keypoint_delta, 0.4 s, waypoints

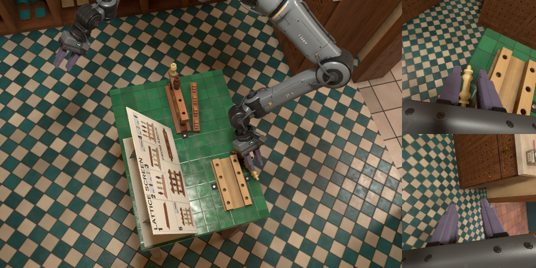R -410 1182 749, -52 67 -53, -67 -71 -23, 38. L 309 1280 417, 40 69 -60, -84 1 -55, 28. Base. Camera 2156, 8 92 38, 100 -8 0

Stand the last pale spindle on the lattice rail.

R500500500 L500552498497501501497501500 B500500500
